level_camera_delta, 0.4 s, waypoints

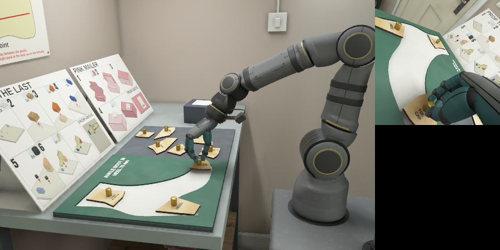R 22 380 883, 0 100 0, -98 0 -21, 6, tips 12 30 105, 20 50 106, 5 46 104. Base. Camera 1244, -1 31 95, 100 3 0

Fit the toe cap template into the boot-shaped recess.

R501502501499503501494t503508498i498492497m500500500 B500500500
